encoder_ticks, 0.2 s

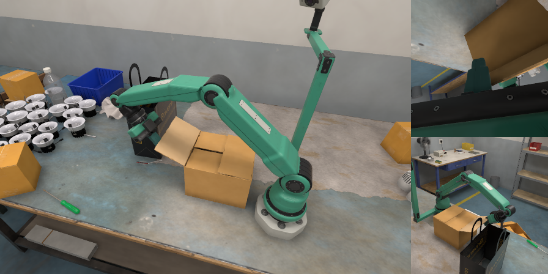R joints 7 45 65 109 18, 449 -53 936, -63 7 -78, -34 -92 19, 0. Camera 167 494 1472, 17 -76 -63, -97 -24 3
2124,2563,2791,3284,2248,0

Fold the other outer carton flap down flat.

2134,2398,2932,3215,2222,0
